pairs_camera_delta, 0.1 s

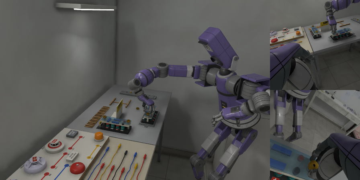R 89 158 1536, -3 94 35, 90 18 -39, 18, tips 14 31 125, 24 64 125, 7 65 126, -10 40 63. L 459 165 1126, 6 71 70, 97 13 -21, 96, tips 15 12 123, 21 -106 124, 4 -106 125, -13 -107 122. Base. Camera 1582, 5 -94 -35

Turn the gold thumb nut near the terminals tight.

R: position x=+1 y=+0 z=+0 rotation rx=-1.7 ry=+26.5 rz=+10.3 grip=-15 thumb thumb_x=+2 thumb_y=+10 thumb_z=-3 index index_x=-1 index_y=-5 index_z=-1 middle middle_x=+0 middle_y=-6 middle_z=-2 ring ring_x=+0 ring_y=+0 ring_z=-3 | L: position x=+0 y=+0 z=+0 | base forward=+0 left=+0 turn_left=+0.0
